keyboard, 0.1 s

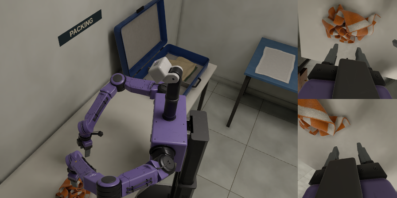R -311 1386 937, -12 99 -7, -52 0 85, 60. L -310 1355 730, -7 100 5, 33 -3 95, 57. Base. Camera 1535, 4 70 71, 100 -5 0

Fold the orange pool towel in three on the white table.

R> a3 f5 s1 q2 L> a1 f1 s4 i2 q1 l1
